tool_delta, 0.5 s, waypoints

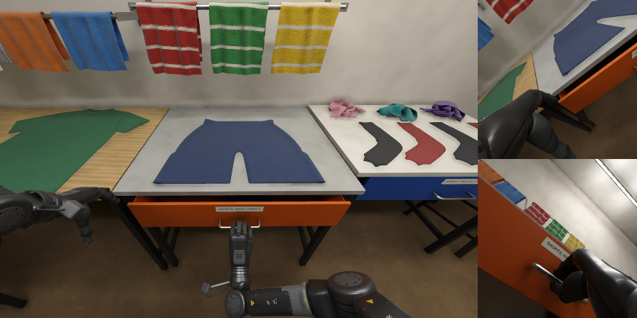R -10 610 336, 1 31 95, -1 -95 31, 0, tips 15 38 124, 21 50 125, 3 50 123, -12 52 122, -28 53 109. L -369 428 258, 0 100 0, 0 0 -100, 96, tips 15 12 123, 21 -106 124, 4 -106 125, -13 -107 122, -28 -104 102. Base. Head 0 32. Camera 654, 0 65 76, 100 0 0

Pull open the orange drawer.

R500486454500501501500t504537480i497478489m501494497r501494497l500497499 L500500500 B500500500
